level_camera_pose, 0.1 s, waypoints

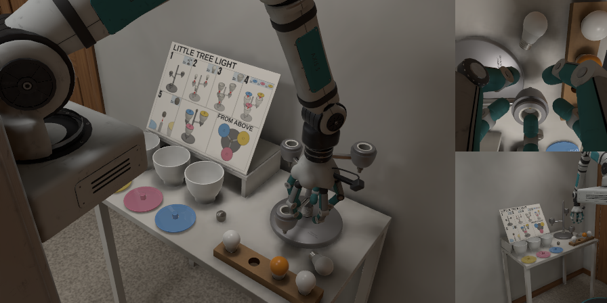R 195 677 777, 0 100 0, -100 0 6, 51, tips 0 -33 147, 31 -11 146, 20 27 147, -20 27 147, -32 -11 146. Base. Camera 845, 0 55 83, 100 0 0
R549669444500600500400500506051t500500500i500500500m500500500r500500500l500500500 B500500500

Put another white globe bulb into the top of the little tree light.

R544669434516599507402515514052t500500499i501500500m500501500r500501499l499500500
